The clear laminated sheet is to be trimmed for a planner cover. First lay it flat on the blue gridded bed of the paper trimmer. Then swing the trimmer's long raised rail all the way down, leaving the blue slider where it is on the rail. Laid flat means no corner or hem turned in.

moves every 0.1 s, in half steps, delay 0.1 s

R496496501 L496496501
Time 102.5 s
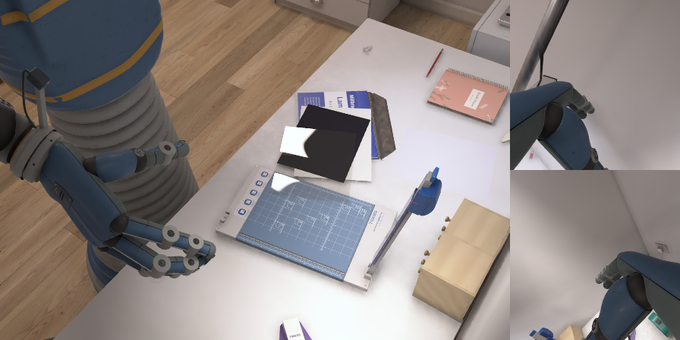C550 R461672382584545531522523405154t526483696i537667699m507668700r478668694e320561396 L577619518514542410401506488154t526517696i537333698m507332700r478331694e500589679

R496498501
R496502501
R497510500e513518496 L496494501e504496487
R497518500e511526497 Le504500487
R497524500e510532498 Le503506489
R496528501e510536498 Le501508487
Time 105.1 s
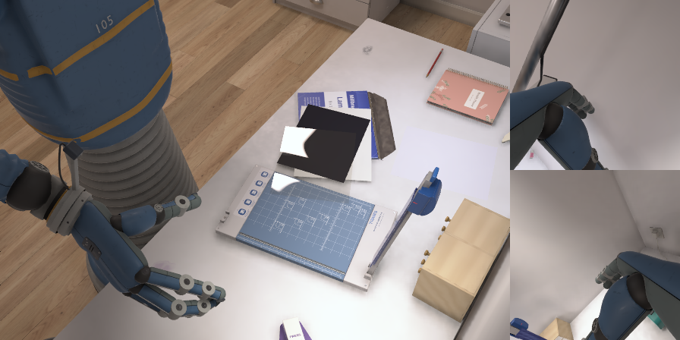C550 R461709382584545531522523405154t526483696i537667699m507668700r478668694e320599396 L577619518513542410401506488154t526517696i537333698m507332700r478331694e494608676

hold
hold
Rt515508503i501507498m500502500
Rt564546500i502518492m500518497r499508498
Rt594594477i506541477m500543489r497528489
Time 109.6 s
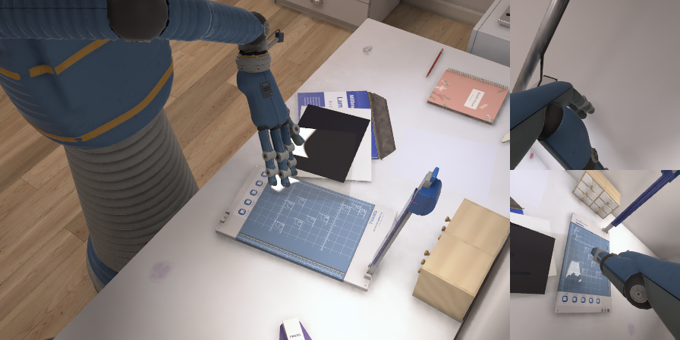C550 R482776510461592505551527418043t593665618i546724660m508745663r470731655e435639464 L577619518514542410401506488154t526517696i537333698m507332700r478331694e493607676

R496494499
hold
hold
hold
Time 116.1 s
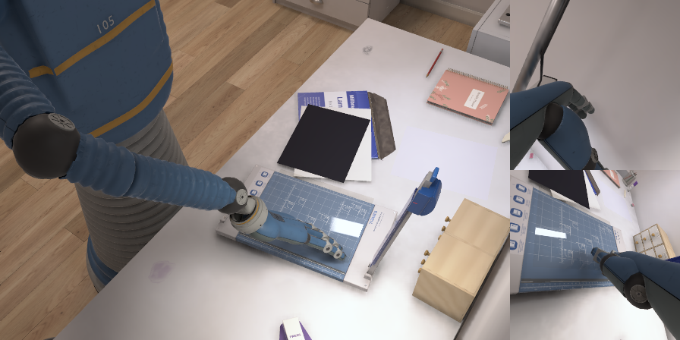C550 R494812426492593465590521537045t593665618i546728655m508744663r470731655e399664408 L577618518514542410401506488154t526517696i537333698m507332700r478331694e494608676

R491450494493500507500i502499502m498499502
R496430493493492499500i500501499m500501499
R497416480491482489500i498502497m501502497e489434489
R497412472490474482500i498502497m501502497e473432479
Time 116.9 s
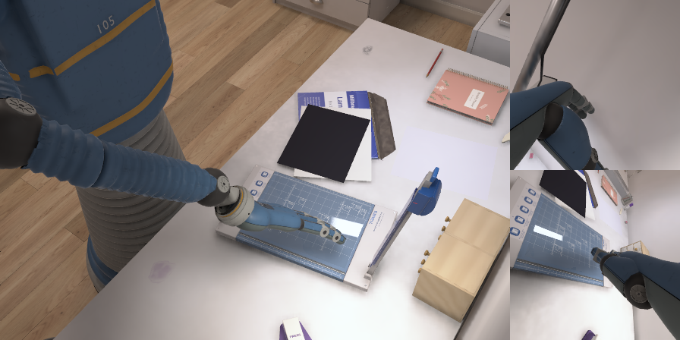C550 R494791418509590457585515551046t593665618i547729654m507745662r470731655e389647400 L577618518513542410401506488154t526517696i537333698m507332700r478331694e493608676

R497472492
hold
hold
hold
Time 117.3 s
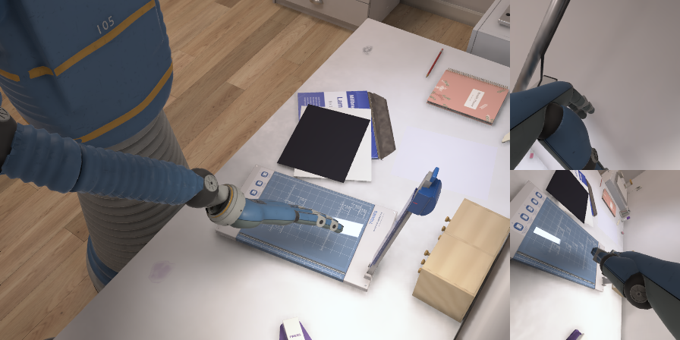C550 R495785416518588456581512557046t593665618i547729654m508745662r470731655e384645397 L578619519514542410401506488154t526517696i537333698m507332700r478331694e493608677

hold
R494496500
hold
Rt505497501i499498503m500498502
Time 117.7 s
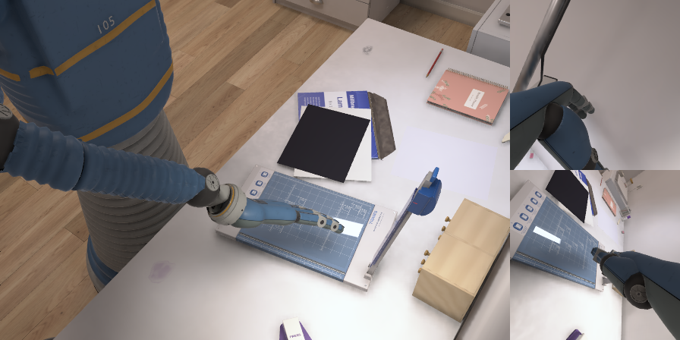C550 R495785416517588456581513557046t593665618i547729654m508745662r470731655e384645397 L578619518514542410401506488154t526517696i537333698m507332700r478331694e493608676

R497498500t527475515i493485517m499471523r500486513
Rt534431544i486468529m499387534r503425537
Rt504386569i484454534m502339484r509357509
Rt439360567i487456526m504365438r511357447
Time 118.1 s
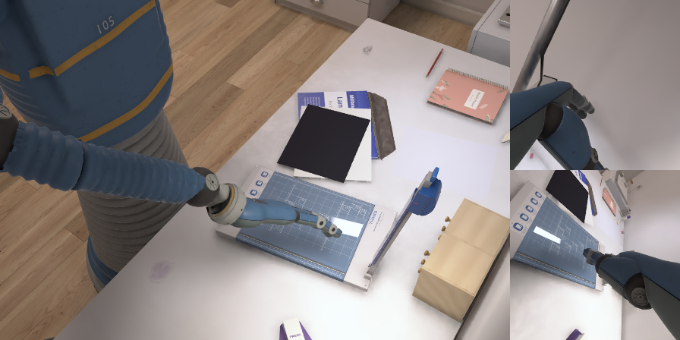C550 R495785416517588455581513557039t624624646i536707676m506670699r471685685e384645397 L578619518514542410401506488154t526517696i537333698m507332700r478331694e493608676

Rt404381537i493468516m505437431r508411421
Rt429430510
Rt462469495m500496489
Rt486490496m500500492r500500491
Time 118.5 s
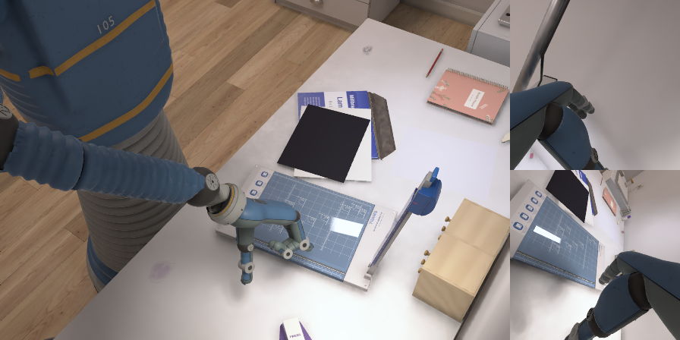C550 R495785416517588455581513557100t540493700i527668697m510570628r481564615e384645397 L577619518514542410401506488154t526517696i537333698m507332700r478331694e493608676

R500484503499498499500t492508500i500494502e517486511
R509460506499494496500t496517501i500488501e524460518
R520428511498490493500t499517501i500488501e520438520
R530402512497488492500t499513500i499489500e517420522
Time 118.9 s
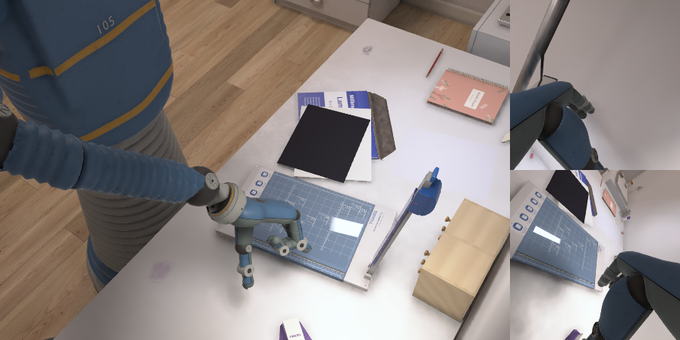C550 R495783416519588455581512558095t527493698i527659700m510570620r481564607e384643397 L578619518514542410401506488154t526517696i537333698m507332700r478331694e493608677

R536388515496486490500t500513500i500489500e517418525
R543380514496486490500t500516500i500488500e520414531
R547380512496484490500t500515500i500489500
R551382511496484490500t500511500i500489500
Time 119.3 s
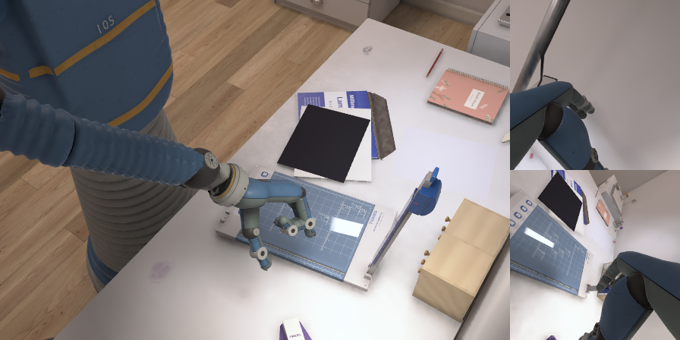C550 R502766419527585455577509564069t527511698i527643700m510570620r481564607e384630399 L577618518514542410401506488154t526517696i537333698m507332700r478331694e493608677

R555382509494484489500t500509500i500488500
R557384508494486489500t500508500i500489500
R561386506494486489500t500508500i500488500
R564388503494486489500t500508500i500488500
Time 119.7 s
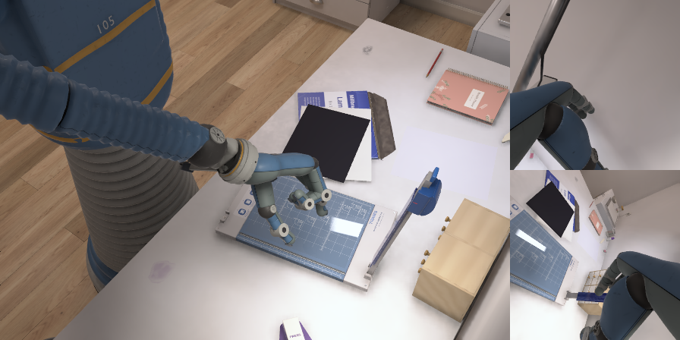C550 R512746421537582456571506571049t527525698i527629700m510570620r481564607e385616405 L578619518514542410401506488154t526517696i537333698m507332700r478331694e493608676

R568390502496484487500t500508500i500488500
R569392500496484487500t500508500i500494500
R572394498494484486500t500502500i500494500
R575396498493486487500t500504500e543466556
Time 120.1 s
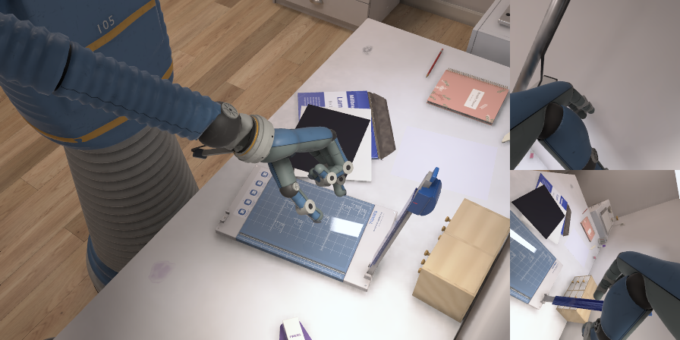C550 R524728421546578458564503577033t526534698i527616700m510570620r481564607e388605412 L578619518514542410401506488154t526517696i537333698m507332700r478331694e493608676

R578398495493486487500t500505499i500492499m500500499r500500499e547474557
R581400495494486486500t500502500i500498500m501500500r501500500e552482556
R583402492494486486500t501505499i501494499m500500499r500500499e553494552
R586404489494486486500t500499500i500501500m500500501r500500501e557508547
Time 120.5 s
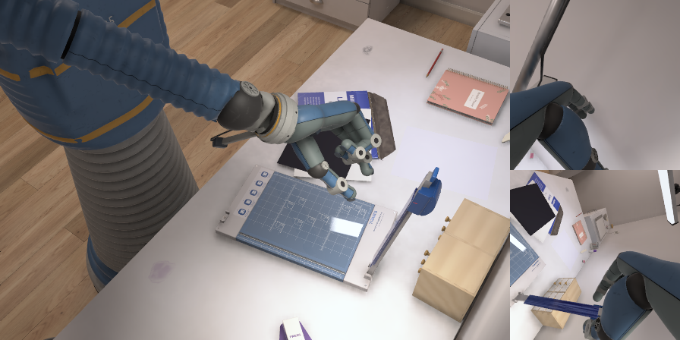C550 R538711421555573460557502582025t526539697i527611700m511570619r482564606e393599421 L578619518514542410401506488154t526517696i537333698m507332700r478331694e493608676

R589408489494486486500
R588412487494486486500
R580422489496488487500
R569434489494490489500
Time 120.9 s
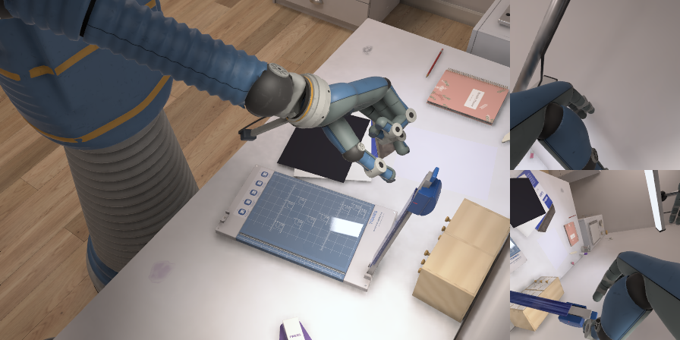C550 R556694419564568464549500587026t526538697i528611700m511570620r482564607e403599430 L578619518514542410401506488154t526517696i537333698m507332700r478331694e493608676

R547454492497492492500
R524474495
hold
R496496499499502496500
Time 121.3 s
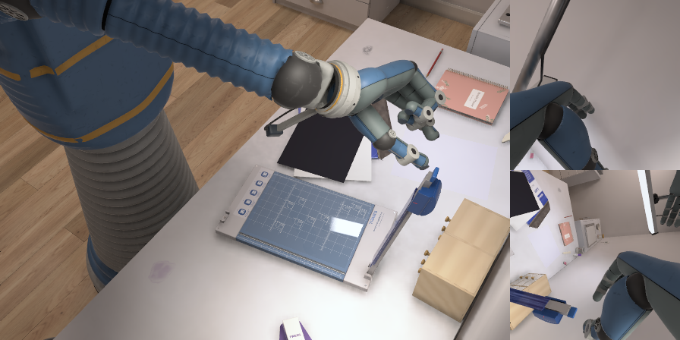C550 R565687418568566466544500590026t526538697i528611700m511570620r482564607e407602432 L578619518514542410401506488154t526517696i537333698m507332700r478331694e493608676

hold
hold
hold
hold
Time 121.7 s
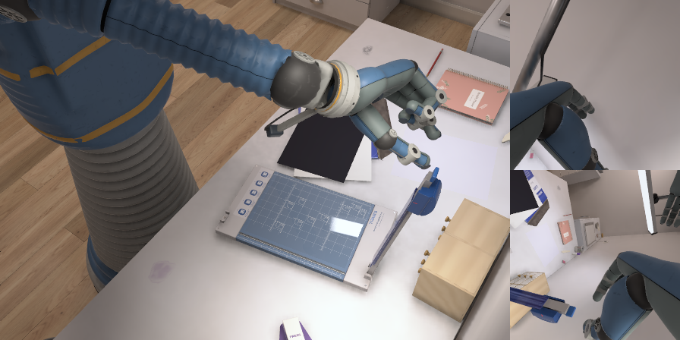C550 R565686418568564465545500589026t526538697i528611700m511570620r482564607e406602432 L577618518514542410401506488154t526517696i537333698m507332700r478331694e493608677

hold
R493498499
hold
hold
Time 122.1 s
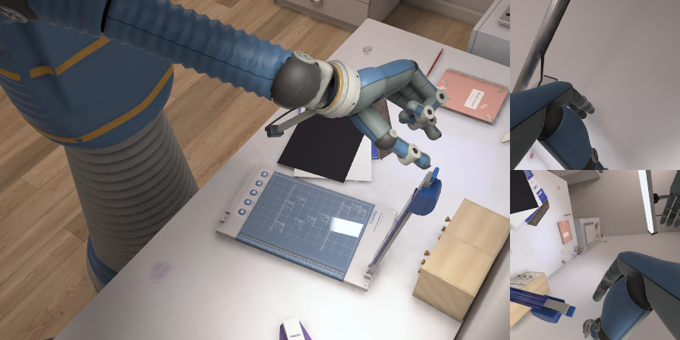C550 R565687418568564465545500589026t526538697i528611700m511570620r482564607e406602432 L578619518514542410401506488154t526517696i537333698m507332700r478331694e493608677

hold
R494498500
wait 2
R501518496t500503500i500496500
R508540491
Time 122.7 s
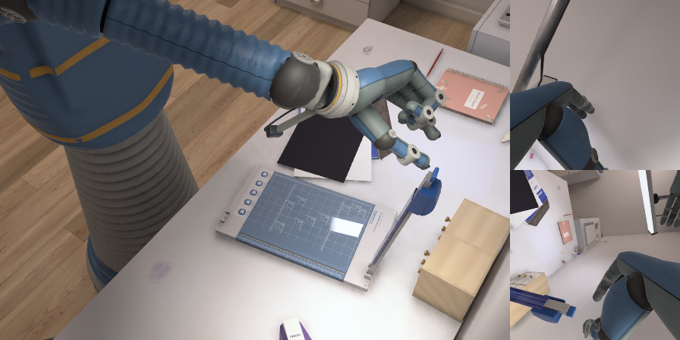C550 R565687418568564465545500589026t526538697i528611700m511570620r482564607e406602431 L578619518514542410401506488154t526517696i537333698m507332700r478331694e493608676

R517564488t500501500i500498500r500500499
R521572487t501507499i501493498m500500496r500501496
R520568488t500505500i500496500m500501500r500500499
R514558491t500503501m500500501r500500501
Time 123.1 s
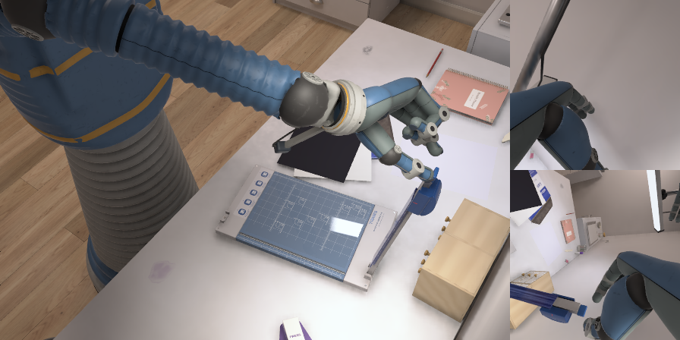C550 R568697416568565466545500589019t527543697i528605699m511570618r482565605e410610431 L578619518514542410401506488154t526517696i537333698m507332700r478331694e493608676

R506534494t499500501
Rt499502501i500497501
Rt500501500i500499500
R493496499t500509498i501491498m500500496r500500497
